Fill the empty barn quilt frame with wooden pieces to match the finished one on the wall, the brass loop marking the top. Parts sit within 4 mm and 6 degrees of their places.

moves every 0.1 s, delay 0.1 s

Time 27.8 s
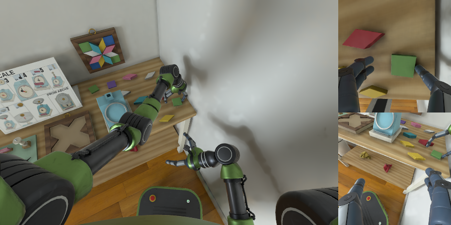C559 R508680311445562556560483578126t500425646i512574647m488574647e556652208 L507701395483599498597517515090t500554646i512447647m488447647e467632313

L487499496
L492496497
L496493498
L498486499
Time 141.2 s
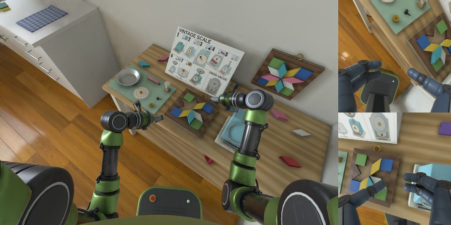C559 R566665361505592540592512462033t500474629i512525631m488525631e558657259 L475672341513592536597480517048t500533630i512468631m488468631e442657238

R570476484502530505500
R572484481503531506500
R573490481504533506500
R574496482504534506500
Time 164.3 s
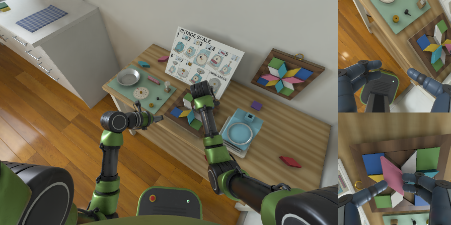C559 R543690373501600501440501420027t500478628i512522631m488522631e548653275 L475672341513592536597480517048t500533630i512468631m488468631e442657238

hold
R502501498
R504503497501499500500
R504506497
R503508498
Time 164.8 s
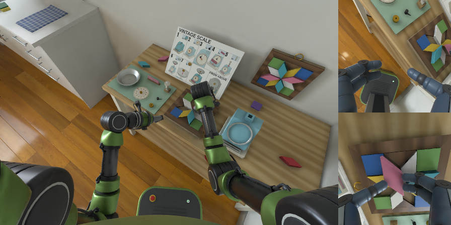C559 R544691373501600501440501420027t500478628i512522631m488522631e548653275 L475672341513592536597480517048t500533630i512468631m488468631e442657238

R501510499
R500511499
R499509500t500510495i500492497m500492497
R498506501
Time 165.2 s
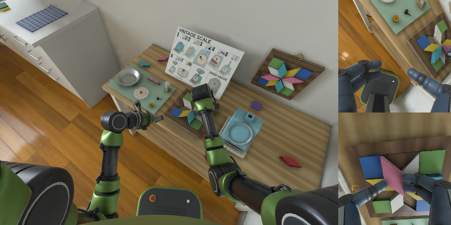C559 R544694373501600501440501420027t500478628i512522631m488522631e548653274 L475672341513592536597480517048t500533630i512468631m488468631e442657238

R499506501
R499506500
R500507499
R500506499
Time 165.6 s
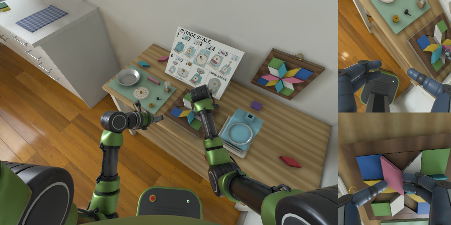C559 R544696373501600501440502420027t500478628i512522631m488522631e548653274 L475672341513592536597480517048t500533630i512468631m488468631e442657238

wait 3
R500499499
R500498499t500508496i500494498m500494498
Rt500503499i500498499m500498499
Rt500499500i500501500m500501500
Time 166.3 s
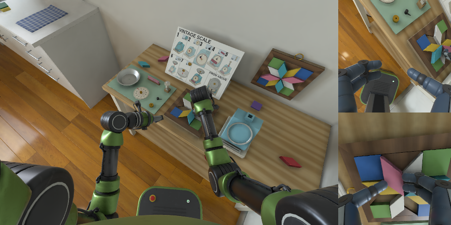C559 R544697373501600501440501420027t500478628i512522631m488522631e548653274 L475672341513592536597480517048t500533630i512468631m488468631e442657238

Rt500497500i500502500m500502500
hold
Ri500502500m500502500
Rt500499501
hold
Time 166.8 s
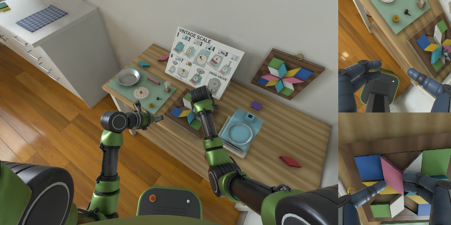C559 R544697373501600501440502420032t500475629i512524631m488524631e548653274 L475672341513592536597480517048t500533630i512468631m488468631e442657238

Rt500499501
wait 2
R500492499
R500486499501500501500
R500482499505501501500
R501484498510502501500
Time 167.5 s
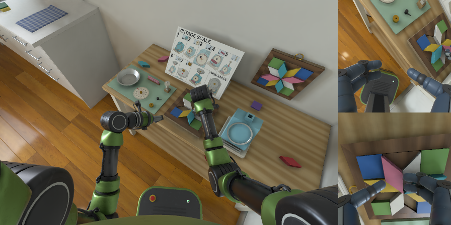C559 R543695373500600502441502420033t500474630i512525631m488525631e548653274 L475672341513592536597480517048t500533630i512468631m488468631e442657238

R501486497515504502500
R501486496519504502500
R500485497521505503500
R500485497522505503500
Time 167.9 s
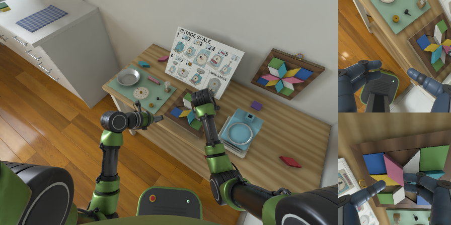C559 R544690373499598517437513423033t500474630i512525631m488525631e549655268 L475672341513592536597480517048t500533630i512468631m488468631e442657238

R500486497519505503500
R500487497516504503500
R500490498512503503500
R500493498509502502500
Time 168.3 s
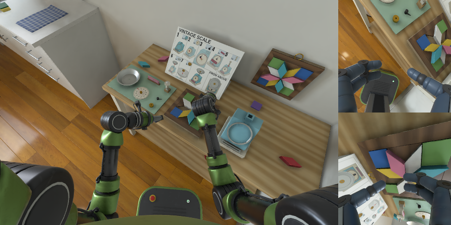C559 R544686373498593537433526430033t500474630i512525631m488525631e550657258 L475672341513592536597480517048t500533630i512468631m488468631e442657238

hold
hold
hold
hold
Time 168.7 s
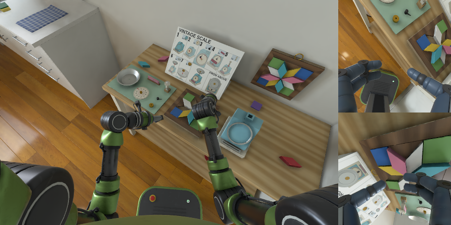C559 R544685373497590543432529433033t500474630i512525631m488525631e551658255 L475672341513592536597480517048t500533630i512468631m488468631e442657238

hold
hold
hold
R501500499
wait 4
B500503497
B500509490
B500517483
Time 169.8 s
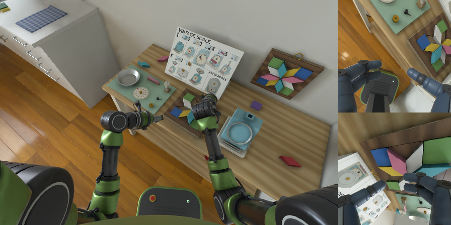C559 R543685373497590543432529433033t500474630i512525631m488525631e551658255 L475672341513592536597480517048t500533630i512468631m488468631e442657238

B501524476
B502530469
B502536462
B502542456
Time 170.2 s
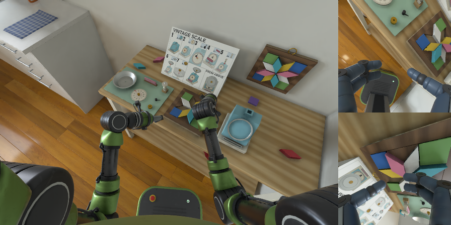C559 R544685373497590543432529433033t500474630i512525631m488525631e552658256 L475672341513592536597480517048t500533630i512468631m488468631e443657238

B503548450
B503553444
B504558439
B504562435
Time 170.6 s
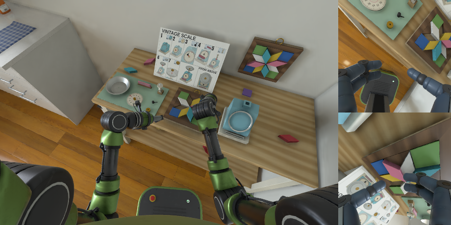C559 R544685373497590543432529433033t500474630i512525631m488525631e553658256 L475672341513592536597480517048t500533630i512468631m488468631e444657237

B505566432
B505568428
B506571426
B506573424
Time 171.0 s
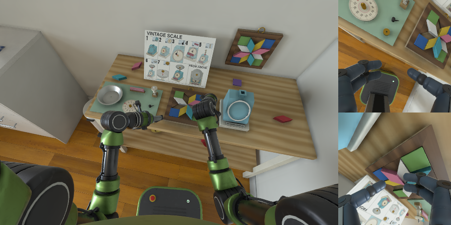C559 R544685373497590543432529433033t500474630i512525631m488525631e554658256 L475672341513592536597480517048t500533630i512468631m488468631e445658237

B506574423
B506574422
B507574422
B507573423
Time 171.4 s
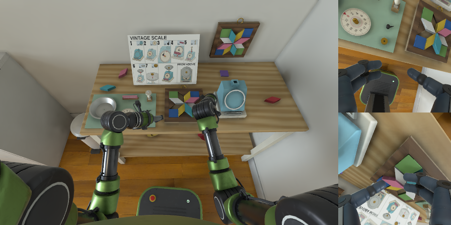C559 R544685373497590543432529433033t500474630i512525631m488525631e554658256 L475672341513592536597480517048t500533630i512468631m488468631e446658237

B506572424
B505570427
B505567430
B505563434
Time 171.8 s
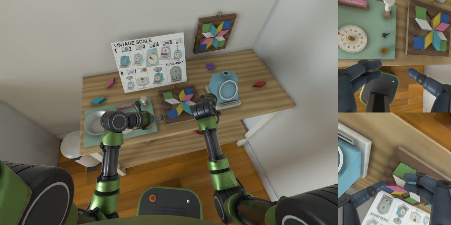C559 R544685373497590543432529433033t500474630i512525631m488525631e554658256 L475672341513592536596480517048t500533630i512468631m488468631e446658237

B504559438
B504555442
B503550447
B503545453
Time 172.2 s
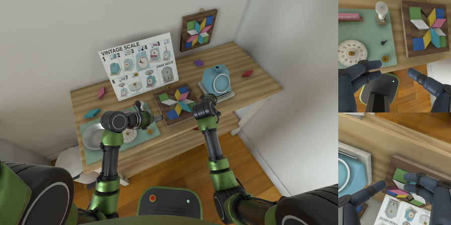C559 R544685373497590543432529433033t500474630i512525631m488525631e554658256 L475672341513592536596480517048t500533630i512468631m488468631e445658237

B502539460
B501532466
B501525473
B501519480
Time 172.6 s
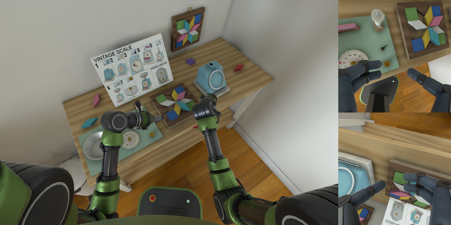C559 R544685373497590542432529433033t500474630i512525631m488525631e553658255 L476672341513592536596480517048t500533630i512468631m488468631e444657238

B500513487
hold
hold
hold
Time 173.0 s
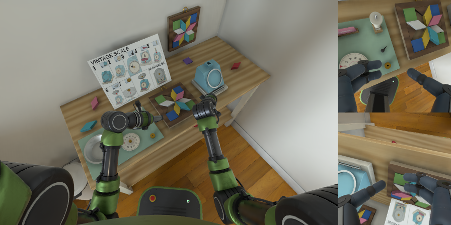C559 R544685373497590543432529433033t500474630i512525631m488525631e552658254 L476672341513592536596480517048t500533630i512468631m488468631e443657238

hold
hold
hold
L491499500499497499500
